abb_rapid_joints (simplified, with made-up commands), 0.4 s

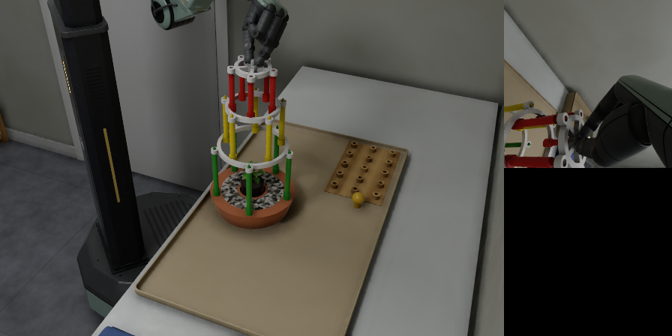R joints 74 13 124 -17 -86 -30, 159 -552 410, -45 -34 -82, 48 -87 10, 0, tips 19 44 149, 22 67 150, 8 54 76, -13 52 68. Torso joints 824. Base. Camera -276 -1494 907, 33 72 -60, 91 -41 0
MoveAbsJ [73.7,13.2,124.3,-17.2,-86.3,-29.5], v10, fine, tool0;
g_MoveTo 0.0;
Set_thumb [19.3,44.5,148.6];
Set_index [21.8,66.7,150.2];
Set_middle [8.1,54.0,75.9];
Set_ring [-13.5,51.7,67.8];
Set_torso [824.4];
Set_base [0.0,0.0,0.0];

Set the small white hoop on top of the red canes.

MoveAbsJ [73.9,11.9,123.9,-16.7,-84.1,-29.0], v20, fine, tool0;
Set_thumb [21.0,52.3,145.8];
Set_index [22.8,58.4,147.3];
Set_middle [8.0,54.0,76.2];
Set_ring [-13.5,51.8,67.7];
